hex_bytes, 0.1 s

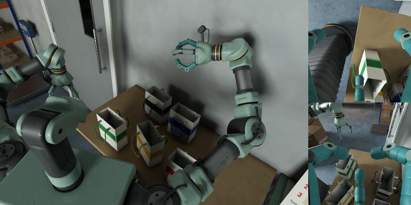R 106 391 714, -89 29 36, 46 54 71, 40, tips 0 -28 132, 24 14 133, -24 14 132. L -403 683 757, 0 100 0, -1 0 100, 122, tips 0 69 147, 60 -35 147, -59 -34 147. Base. Camera 1801, 4 68 73, 100 -6 0

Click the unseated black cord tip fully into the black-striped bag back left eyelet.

8017FC804800800800B8480080080080080080080080080080080080080080080024F800800800800800800800800800812855746
